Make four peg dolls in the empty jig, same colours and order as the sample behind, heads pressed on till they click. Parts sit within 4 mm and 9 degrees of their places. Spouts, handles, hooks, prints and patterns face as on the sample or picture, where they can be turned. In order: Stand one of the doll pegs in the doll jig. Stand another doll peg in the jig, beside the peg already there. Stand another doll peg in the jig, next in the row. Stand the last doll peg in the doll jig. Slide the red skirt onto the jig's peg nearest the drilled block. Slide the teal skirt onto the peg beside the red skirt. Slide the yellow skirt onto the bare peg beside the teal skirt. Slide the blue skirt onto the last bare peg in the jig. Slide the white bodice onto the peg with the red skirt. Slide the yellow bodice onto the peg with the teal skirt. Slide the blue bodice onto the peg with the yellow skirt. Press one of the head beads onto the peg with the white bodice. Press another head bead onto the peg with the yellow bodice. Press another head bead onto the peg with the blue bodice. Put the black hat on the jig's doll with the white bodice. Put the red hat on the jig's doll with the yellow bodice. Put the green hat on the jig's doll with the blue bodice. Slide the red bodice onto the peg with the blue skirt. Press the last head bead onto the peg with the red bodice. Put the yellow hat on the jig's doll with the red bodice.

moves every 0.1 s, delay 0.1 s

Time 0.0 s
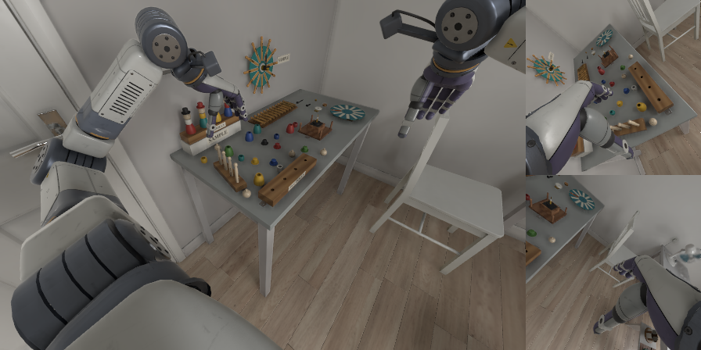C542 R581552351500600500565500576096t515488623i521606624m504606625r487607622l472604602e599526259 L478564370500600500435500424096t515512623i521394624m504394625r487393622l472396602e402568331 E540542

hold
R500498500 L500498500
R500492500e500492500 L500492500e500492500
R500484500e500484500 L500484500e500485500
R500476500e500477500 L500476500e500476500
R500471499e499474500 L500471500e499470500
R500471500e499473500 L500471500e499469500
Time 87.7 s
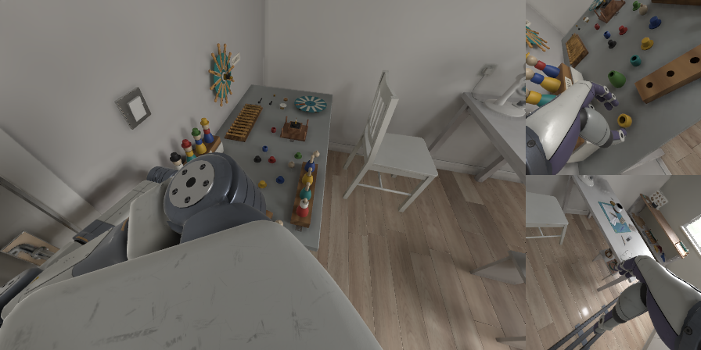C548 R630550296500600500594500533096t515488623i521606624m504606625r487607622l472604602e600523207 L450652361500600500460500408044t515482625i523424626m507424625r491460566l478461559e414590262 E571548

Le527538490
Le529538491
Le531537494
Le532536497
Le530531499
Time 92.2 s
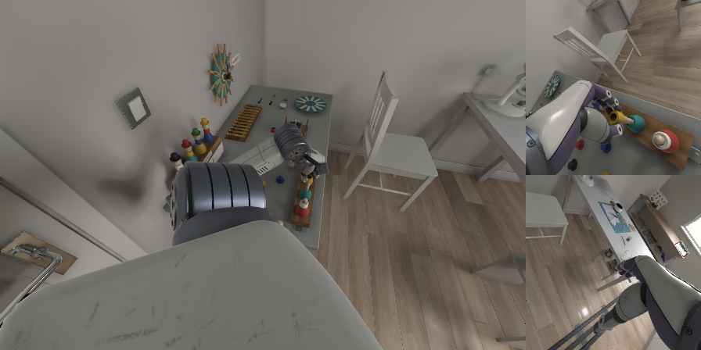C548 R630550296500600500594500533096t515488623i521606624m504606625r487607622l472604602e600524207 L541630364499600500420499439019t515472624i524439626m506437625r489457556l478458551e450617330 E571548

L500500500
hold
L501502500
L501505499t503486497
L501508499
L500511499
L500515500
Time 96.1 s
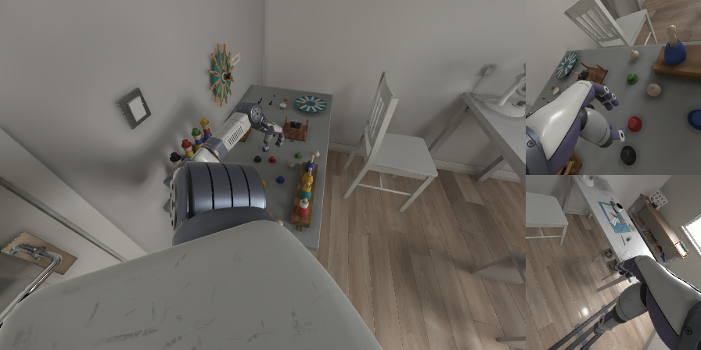C548 R630550296500600500594500533096t515488623i521606624m504606625r487607622l472604602e600524206 L511645424500600499420499440044t515483625i524424626m507424625r490460566l478461560e449607342 E571548

L483516533
L489513521
L494509513
L497505505
hold
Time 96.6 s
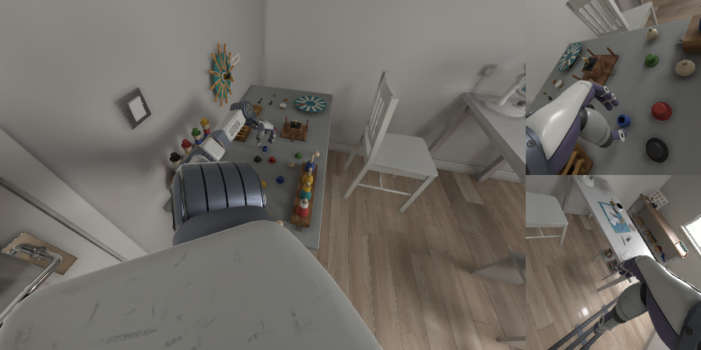C548 R630550296500600500594500533096t515488623i521606624m504606625r487607622l472604602e600524206 L503652438500600500420500440044t515483625i524424626m507424625r490460566l478461560e456603349 E571548

L500501500
hold
hold
L501508500t500494500i500506500m500505500
L501516499
L501521499t499494500i500506500m500505500
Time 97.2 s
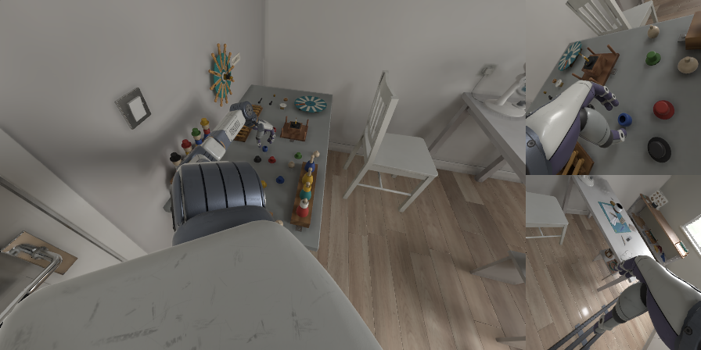C548 R630550296500600500594500533096t515488623i521606624m504606625r487607622l472604602e600524207 L503653439500600500420500440042t516482625i524425626m507425625r490460566l478461560e457603349 E571548

L500518500t499495500i500507500m500505500
L500513500t500495500i500506500m500505500
L500508500t500495500i500507500m500505500
L500504500t500494500i500507500m500505500
Lt500494500i500507500m500505500
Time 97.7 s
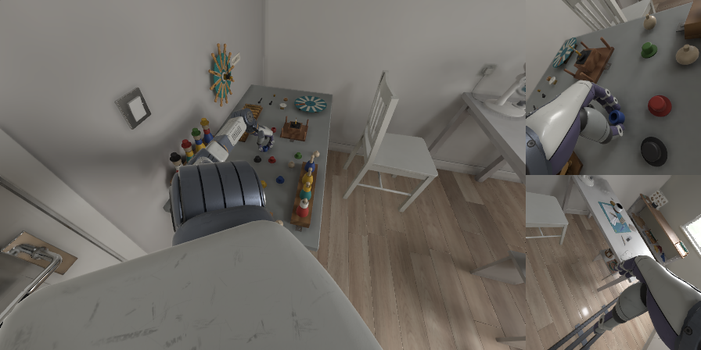C548 R630550296500600500594500533096t515488623i521606624m504606625r487607622l472604602e600524207 L504661439500600500420500440023t515473625i524436626m507434625r490460566l478461560e459605349 E571548

Lt500498499i500503499m500501500
Lt501491497i499505498m500503498r500500499l501500499
Lt502484495i498507497m499505497r500500497l501500497
L500500500t502480494i498509497m499507497
L500497499r500500497l501500497
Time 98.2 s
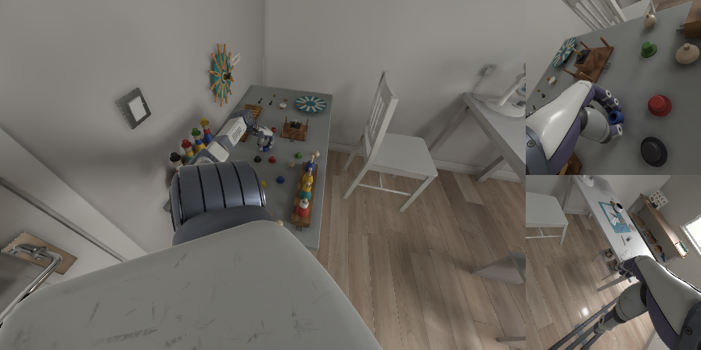C548 R630550296500600500594500533096t515488623i521606624m504606625r487607622l472604602e600524207 L503661439500600500420500440019t515471624i524438626m506436625r490460564l479461558e459605349 E571548

L501492498i498510497m500508498r500500497l501499497
L504487494
L509483488t503482495m500508497r500500497l500500498
L516481479t503485496i499509497m500506497r500499497l500500498
L521478472t503487497i499508498m500505498l500500498
